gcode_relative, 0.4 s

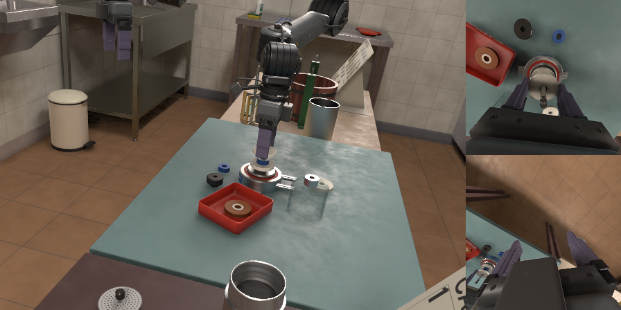R 370 -212 240, 0 0 -100, -50 -87 0, 94. L 355 221 95, 0 0 -100, -98 -18 0, 56. Camera 1213 515 492, -83 -36 -43, -45 89 12

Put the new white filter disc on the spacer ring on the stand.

T2 G91 G1 X-0.5 Y-0.9 Z-11.3 A0.0 B0.0 C0.0 S71.7
